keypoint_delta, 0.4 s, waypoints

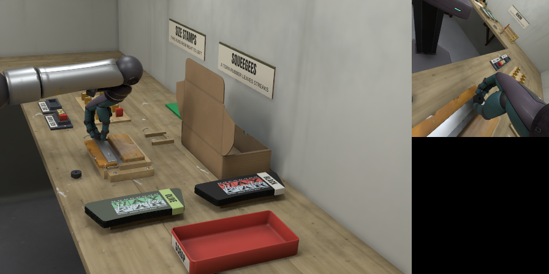R -283 564 1399, 1 100 1, -77 0 63, 20, tips 15 30 124, 23 65 125, 6 64 125, -10 42 56, -22 42 51. Base. Camera 631, 1 37 93, 100 -4 0

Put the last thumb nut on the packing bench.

R500491501487499513506499488t500511497i499494499m500494498r500500500l500500500 B500500500
